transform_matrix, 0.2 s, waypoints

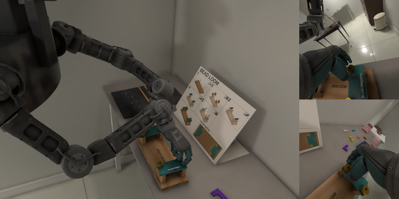R 612 -61 98, 1 1 -100, 79 -62 0, 36, tips 15 21 124, 23 72 126, 6 73 126, -10 41 64. L 441 71 98, 0 1 -100, 62 79 1, 37, tips 15 -21 125, 24 -73 126, 7 -72 125, -10 -41 63. Base. Camera 586 -791 866, -11 82 -56, 99 14 0
right matrix: 0.615 0.788 0.009 0.612 0.788 -0.615 0.007 -0.061 0.011 0.003 -1.000 0.098; gripper: 0.036; thumb: 0.015 0.021 0.124; index: 0.023 0.072 0.126; middle: 0.006 0.073 0.126; ring: -0.010 0.041 0.064
left matrix: -0.785 0.619 -0.005 0.441 0.619 0.785 0.011 0.071 0.011 0.006 -1.000 0.098; gripper: 0.037; thumb: 0.015 -0.021 0.125; index: 0.024 -0.073 0.126; middle: 0.007 -0.072 0.125; ring: -0.010 -0.041 0.063
base: 0.000 0.000 0.000

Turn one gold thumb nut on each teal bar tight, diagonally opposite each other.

right matrix: 0.434 0.901 0.008 0.613 0.901 -0.434 0.008 -0.061 0.010 0.003 -1.000 0.097; thumb: 0.015 0.022 0.124; index: 0.023 0.073 0.125; middle: 0.006 0.072 0.125; ring: -0.010 0.040 0.066
left matrix: -0.902 0.432 -0.007 0.440 0.432 0.902 0.010 0.070 0.010 0.006 -1.000 0.097; gripper: 0.036; index: 0.024 -0.072 0.126; ring: -0.010 -0.041 0.065
